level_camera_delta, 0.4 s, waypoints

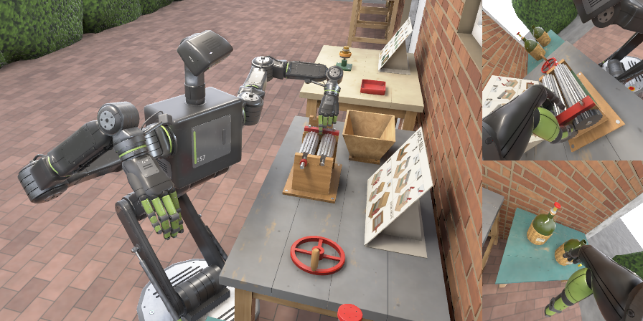R -159 557 743, 0 100 0, 69 0 -72, 96, tips 15 -12 123, 21 106 124, 4 106 125, -13 107 122, -28 104 102. L 342 744 1592, -1 100 -1, 29 1 96, 20, tips 15 -22 125, 15 -71 125, 7 -43 67, -10 -42 59, -22 -41 54. Base. Camera 925, 1 49 87, 100 -2 0

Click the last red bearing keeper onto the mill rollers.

R500500500500500500500t500500500 L498501501500500500499t500500500i500500500m500499506r500501505l501501505 B500500500
